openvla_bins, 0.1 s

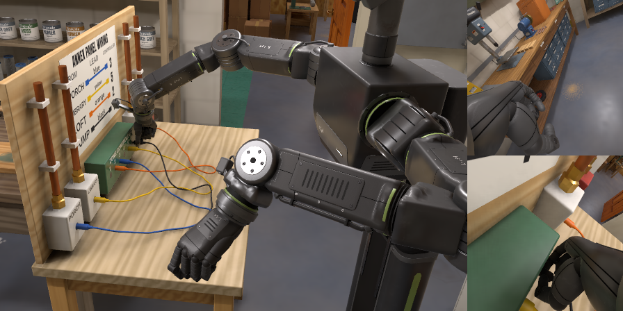R -309 -35 1466, -17 97 19, 7 -18 98, 2, tips 13 28 90, 15 48 92, 5 37 53, -8 36 47, -18 35 43. L -58 180 698, -12 82 56, 77 -28 57, 13, tips 14 -21 90, 14 -58 92, 5 -37 62, -8 -34 55, -18 -33 50. Base. Camera 735, 4 -88 -47

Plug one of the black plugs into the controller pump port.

127 128 128 128 128 128 0 128 128 128 128 128 128 128 128 128 128 128 128 128 128 128 128 128 128 128 128 128 43 128 128 128 128 128 128 128 128 128 128 128 128 128 128 128 128 128 128
